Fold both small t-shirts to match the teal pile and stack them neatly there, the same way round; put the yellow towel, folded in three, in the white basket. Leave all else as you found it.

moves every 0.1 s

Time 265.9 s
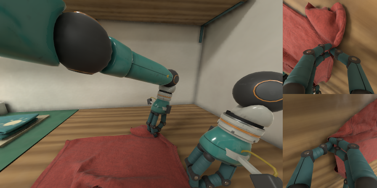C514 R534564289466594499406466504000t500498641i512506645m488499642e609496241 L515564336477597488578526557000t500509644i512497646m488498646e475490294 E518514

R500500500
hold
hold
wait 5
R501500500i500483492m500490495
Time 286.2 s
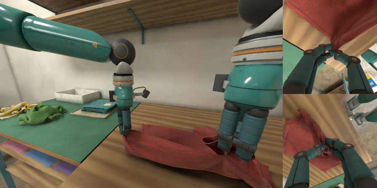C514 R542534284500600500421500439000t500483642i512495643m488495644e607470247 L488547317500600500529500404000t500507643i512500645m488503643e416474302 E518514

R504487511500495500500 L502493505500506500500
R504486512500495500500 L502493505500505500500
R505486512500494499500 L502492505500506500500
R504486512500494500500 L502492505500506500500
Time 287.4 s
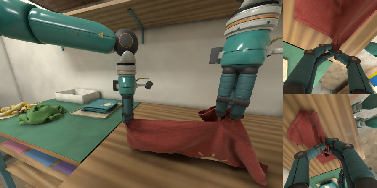C514 R546521294500600500432500427000t500484642i512495643m488495644e605465248 L490540321500600500512500401000t500507643i512500645m488503643e418471302 E518514

hold
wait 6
R500503499 L500502499
R500506497500499500500 L499503497
R500509495 L499504495500501500500
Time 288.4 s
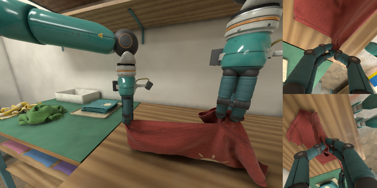C514 R546523294500600500432500427000t500484642i512495643m488495644e605465248 L490541321500600500512500401000t500507643i512500645m488503643e418472302 E518514

R500511493500499500500 L498504493500502500500
R499514491500498500500 L498506491500502500500
R499516490500498500500 L498508491500502500500
R499517490500498500500 L498508491500502500500
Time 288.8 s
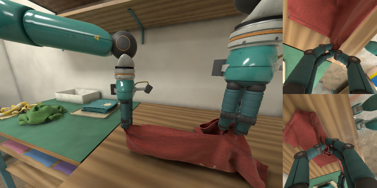C514 R546528290500600500434500425000t500484642i512495643m488495644e607468247 L489543318500600500510500400000t500507643i512500645m488503643e417473302 E518514

R499517489500498500500 L497508491500502500500
R498517489500498500500 L498507490500502500500
R498517489500498500500 L498507490500502500500
R499517489500498500500 L498508491500502500500
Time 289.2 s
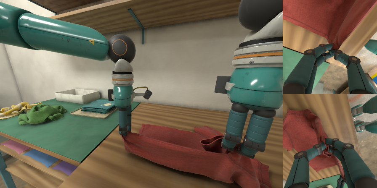C514 R545536286500600500436500423000t500484642i512495643m488495644e608472246 L488546313500600500507500400000t500507643i512500645m488503643e415474302 E518514

R499516489500498500500e503505498 L497508492500502500500
R498516490500498500500 L497508491499502500500
R497516489500498500500 L498507491
R497516489502499500500 L499506492500501500500
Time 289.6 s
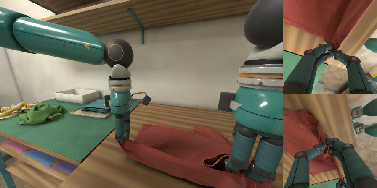C514 R544543281500600500438500421000t500484642i512495643m488495644e609475245 L487550310500600500504500400000t500507643i512500645m488503643e414476301 E518514

R498516488503500499500 L498507492
R498516488504500499500 L498508492
R497516488504500499500 L498508491
R497517488504500499500 L498507492
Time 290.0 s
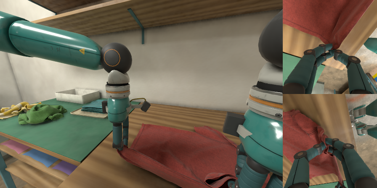C514 R543550276502600505439505421000t500484642i512495643m488495644e610479244 L486553306500600500504500400000t500507643i512500645m488503643e413477301 E518514

R497516488505500498500 L499507492
R497516487505500498500 L498507492e499500499
R497516487504500499500 L498507492
R496515488504500499500 L499506493
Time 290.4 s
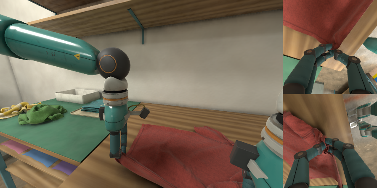C514 R542557271504599512439512422000t500484642i512495643m488495644e610484243 L486556303500600500504500400000t500507643i512500645m488503643e413478301 E518514

R496516487504500499500 L499508492
R497513489504500499500 L498507494
R498511491504500499500 L498505495
R498509493 L499504496
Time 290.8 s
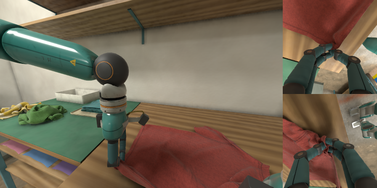C514 R541563267506598518439518423000t500484642i512495643m488495644e609489243 L485559300500600500504500400000t500507643i512500645m488503643e413480301 E518514

R498506494501500499500
R499503497501500499500 L500501499
hold
hold
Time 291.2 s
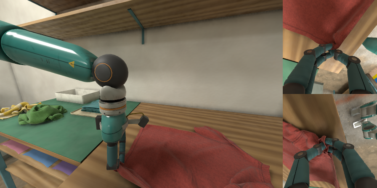C514 R540565265507598520439520423000t500484642i512495643m488495644e608491243 L485560299500600500504500400000t500507643i512500645m488503643e413480301 E518514

hold
Rt500519492i500488493m500486492
R500501499t500511496i500499498m500498497
R500501498t500497501i500519503m500519502
R500501498t500488503i500527503m500530503
R500501499t500484503i500526502m500529502
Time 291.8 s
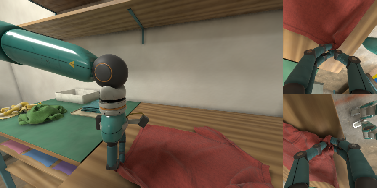C514 R540565264507598520439520423018t500478644i512513646m488514646e609491243 L485560299500600500504500400000t500507643i512500645m488503643e413480300 E518514

Rt500488502i500521501m500521501
Rt500495500m500510500
Rt500499500i500506501
hold
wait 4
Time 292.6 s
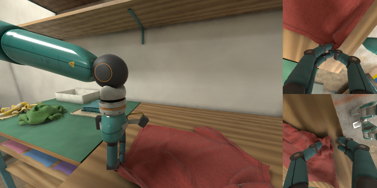C514 R540565264507598520439520423041t500471645i512528647m488528646e609491243 L485560299500600500504500400000t500507643i512500645m488503643e413480300 E518514

R500498499499500500500
R500495497
R501492496498500501500
R501491496497500501500
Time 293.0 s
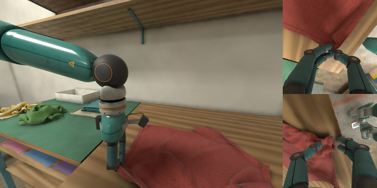C514 R541563263506598517439517423041t500471645i512528647m488528646e609490242 L485559299500600500504500400000t500507643i512500645m488503643e413480300 E518514

R501488496496500501500
R501486497496500502500
R502486498496500502500
R503486499496500501500
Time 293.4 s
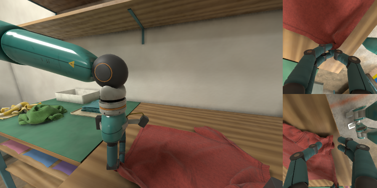C514 R541557262503599512439511422041t500471645i512528647m488528646e611486242 L485559299500600500504500400000t500507643i512500645m488503643e413480301 E518514

R504485500496500501500
R505485500496500501500
R505486500497500501500
R505486501497500501500
